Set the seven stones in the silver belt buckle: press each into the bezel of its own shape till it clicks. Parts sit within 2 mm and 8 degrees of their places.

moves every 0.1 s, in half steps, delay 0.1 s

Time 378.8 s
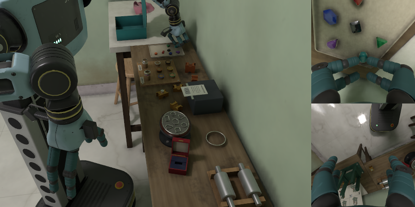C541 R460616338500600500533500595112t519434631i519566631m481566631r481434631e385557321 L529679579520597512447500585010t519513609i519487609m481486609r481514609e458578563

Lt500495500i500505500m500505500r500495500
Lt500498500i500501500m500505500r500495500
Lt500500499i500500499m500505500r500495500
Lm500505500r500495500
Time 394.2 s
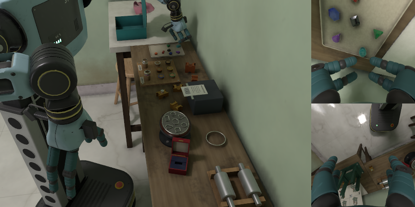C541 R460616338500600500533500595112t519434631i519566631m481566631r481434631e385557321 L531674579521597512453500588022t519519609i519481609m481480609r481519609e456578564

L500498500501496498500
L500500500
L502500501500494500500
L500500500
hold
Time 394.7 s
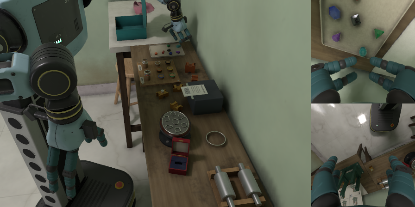C541 R459616338500600500533500595112t519434631i519566631m481566631r481434631e385557321 L531674579521597512451500587022t519519609i519481609m481480609r481520609e456578564

hold
hold
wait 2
L498510499
L500522500
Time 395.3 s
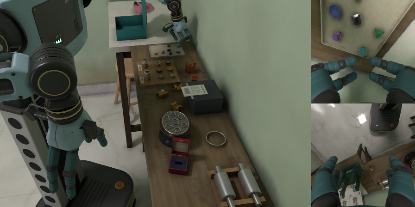C541 R460616338500600500533500595112t519434631i519566631m481566631r481434631e385557321 L531674579521597512450500587022t519519609i519481609m481480609r481520609e456578564

L497530501498498499500
L497528501
L497520501
L498510499501500498500
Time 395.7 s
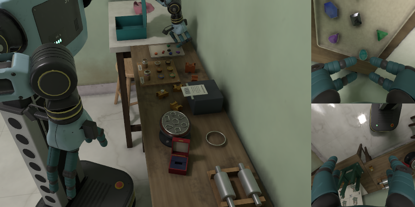C541 R460616338500600500533500595112t519434631i519566631m481566631r481434631e385557321 L531678579521597512450500586022t519519609i519481609m481480609r481520609e459579563

L498502499
Lt500495500i500505500m500505500r500495500
hold
Lt500495500i500505500m500505500r500495500
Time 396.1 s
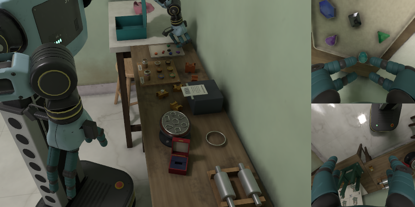C541 R460616338500600500533500595112t519434631i519566631m481566631r481434631e385557321 L531679579521597512450500586021t519519609i519481609m481481609r481519609e460579563

Lt500495500i500505500m500505500r500495500
Lt500495500i500505500m500505500r500495500
Lt500495500i500505500m500505500r500495500
Lt500495500i500505500m500505500r500495500
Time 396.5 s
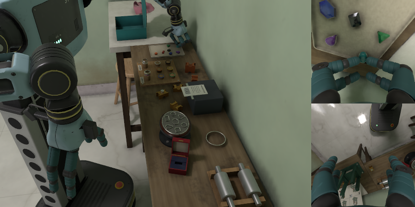C541 R460616338500600500533500595112t519434631i519566631m481566631r481434631e385557321 L531679579521597512450500586008t519512609i519487609m481487609r481513609e460579563

Lt500500499i500500499m500505500r500495500
Lt500500499i500500499m500505500r500495500
Lm500505500r500495500
Lt500497499i500504498m500501499r500498499
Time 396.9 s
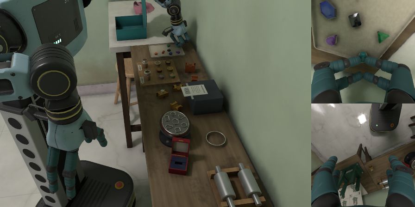C541 R459616338500600500533500595112t519434631i519566631m481566631r481434631e385557321 L531679579521597512450500587007t519511609i519488610m481492609r481507609e460579563

Lt500496498i500505497m500502497r500498497
hold
Lt500496498r500498497
Li500503499
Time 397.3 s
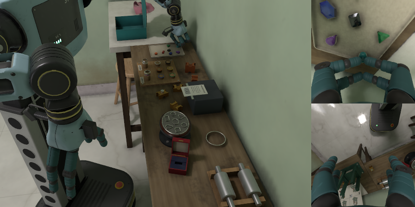C541 R459616338500600500533500595112t519434631i519566631m481566631r481434631e385557321 L531679579521597512450500586002t519508608i519491608m481493608r481506608e460579563

hold
Lm500502499
hold
hold
L500490500t500501500m500501499r500499499
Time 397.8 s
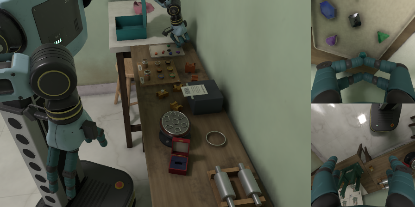C541 R459616338500600500533500595112t519434631i519566631m481566631r481434631e385557321 L531679579521597512450500586000t519507608i519493607m481493608r481506608e460579563

L498478499t500505501i500495501m500496500r500505500
L498468499t500510501i500490502m500489501r500511501
L498466499t500511501i500488502m500488501r500513501
L497474501m500490501r500510501
